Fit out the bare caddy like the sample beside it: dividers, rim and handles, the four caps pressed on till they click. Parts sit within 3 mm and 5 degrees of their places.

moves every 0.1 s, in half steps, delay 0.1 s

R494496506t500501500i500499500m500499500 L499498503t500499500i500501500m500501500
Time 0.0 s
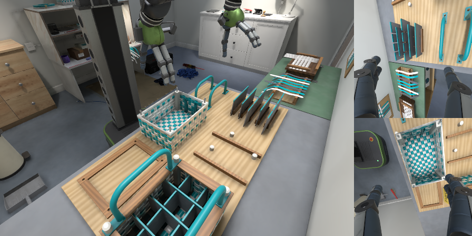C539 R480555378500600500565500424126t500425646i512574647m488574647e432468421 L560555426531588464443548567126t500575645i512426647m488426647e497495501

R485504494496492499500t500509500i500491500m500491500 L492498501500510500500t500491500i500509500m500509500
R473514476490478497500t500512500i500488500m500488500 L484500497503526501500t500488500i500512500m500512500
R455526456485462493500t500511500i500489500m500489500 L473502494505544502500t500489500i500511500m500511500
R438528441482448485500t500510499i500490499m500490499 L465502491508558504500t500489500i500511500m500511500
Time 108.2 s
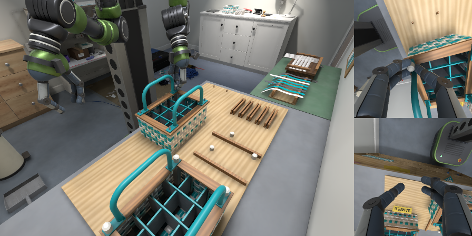C539 R419566352500600500539500592034t500474646i512525647m488525647e432539449 L497582403488599496545502411005t500510646i512488647m488488647e500539507

Lt500503500i500496500m500496500
Lt500504500i500495500m500495500
Lt500508500i500494500m500493500
Li500497500m500496500
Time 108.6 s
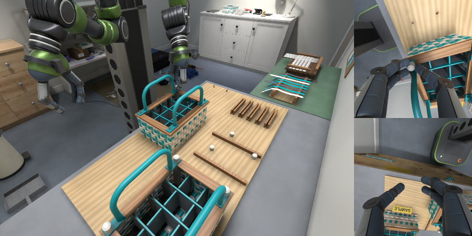C539 R419566352500600500539500592034t500474646i512525647m488525647e432539449 L497582403488599496545502411012t500513646i512484647m488485647e500539507

Lm500498500
hold
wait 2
L499496504
L499488504
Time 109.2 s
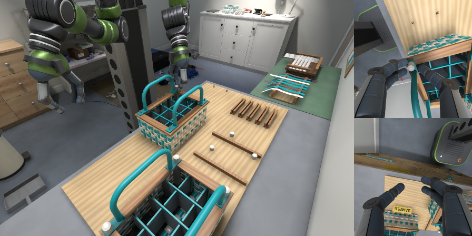C539 R419566352500600500539500592034t500474646i512525647m488525647e432539449 L497581403488599496545502411022t500520646i512481647m488481647e500539507

L499480504
L496476508497500499500
L493476515494500496500
L488482525487500494500
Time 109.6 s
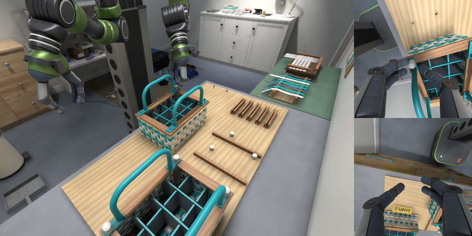C539 R419566352500600500539500592034t500474646i512525647m488525647e432539449 L497579404489599496545501411022t500520646i512481647m488481647e500539507

L486490532485500493500
L486498532485500494500
L489502525490500495500
hold
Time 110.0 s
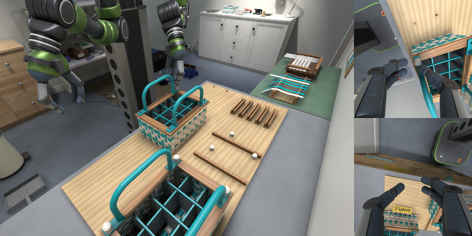C539 R419566352500600500539500592034t500474646i512525647m488525647e432539449 L495577408493599488544493411022t500520646i512481647m488481647e500540515

L498502505497500499500
hold
hold
hold
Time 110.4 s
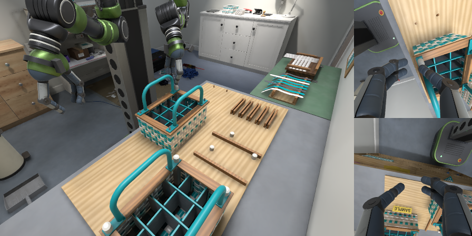C539 R419566352500600500539500592034t500474646i512525647m488525647e432539449 L494577409494599485544490411022t500520646i512481647m488481647e501540517

hold
L501504502
L500510500
L499516503
L499518504
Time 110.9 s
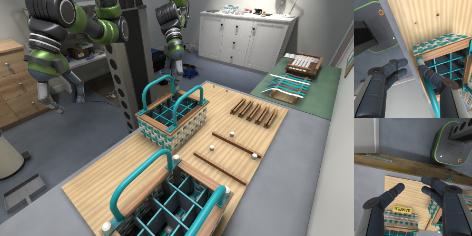C539 R419566352500600500539500592034t500474646i512525647m488525647e432539449 L495578409494599485544489411021t500520646i512481647m488481647e501540517

L499524509
L497532510
L496536512
L496542514t500500501
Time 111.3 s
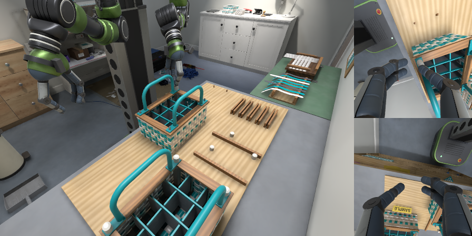C539 R419565352500600500539500592034t500474646i512525647m488525647e432538449 L495579409495598482544487411022t500520645i512481647m488481647e501540519

L496544514
L498548513
hold
L498548511t500498502
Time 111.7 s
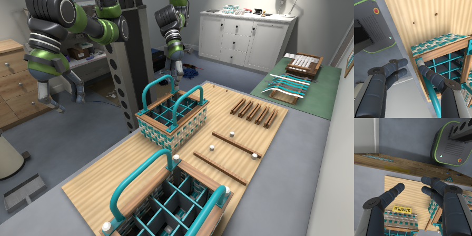C539 R419565352500600500539500592034t500474646i512525647m488525647e432538449 L495579409496598480544484412022t500521644i512481647m488481647e501540520

Lt500498503
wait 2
L497536510t500498503
L498524507t500498503
L499512503t500498503
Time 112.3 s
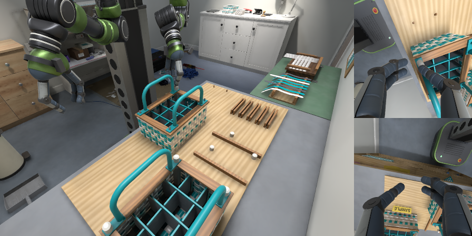C539 R419565353500600500539500592034t500474646i512525647m488525647e432539449 L495579409496598480544484412022t500520645i512481647m488481647e501540520

L498502501
L498494501
L498486501t500499501
L498470501t500499500
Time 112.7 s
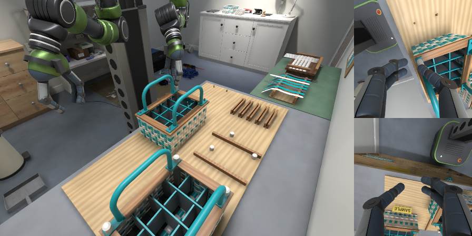C539 R419566352500600500539500592034t500474646i512525647m488525647e432539449 L494578409495599484544488411020t500519647i512481647m488481647e501540518

L502456499t500500499
L515456495500498500500t500501498
L533466485
L561480469498496501500
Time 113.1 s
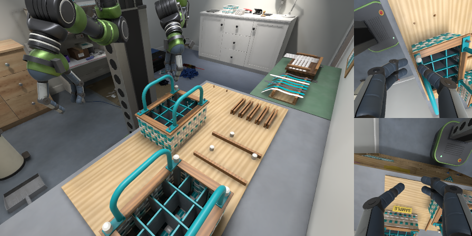C539 R419565352500600500539500592034t500474646i512525647m488525647e432539449 L495572408494599485545489411020t500518647i512481647m488481647e500540516

L584492456499494503500
L602504446499494503500
L609512442499494503500
L610518439
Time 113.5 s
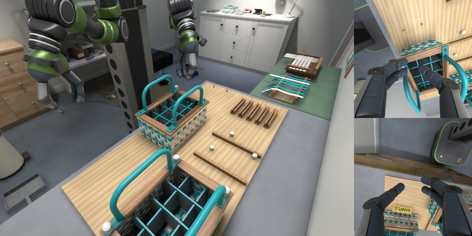C539 R419565352500600500539500592034t500474646i512525647m488525647e432539449 L511570400493599485548490413021t500519646i512481647m488481647e502539506

L607524436498496501500
L601528432
L595532425497496499500
L584532417494496496500
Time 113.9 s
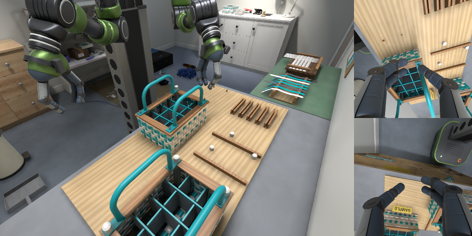C539 R419566352500600500539500592034t500474646i512525647m488525647e432539449 L527574390492598484549490414021t500519646i512481647m488481647e505537497

L573534410491496492500
L563540405488494489500
L552552406487494487500
L539572423488494489500
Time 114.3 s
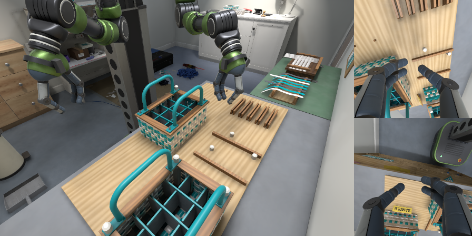C539 R419566352500600500539500592034t500474646i512525647m488525647e432539449 L543582372497598480552484416021t500519646i512481647m488481647e512530479

L526586445491494492500
L514582472494496496500
L503564490
L498540501
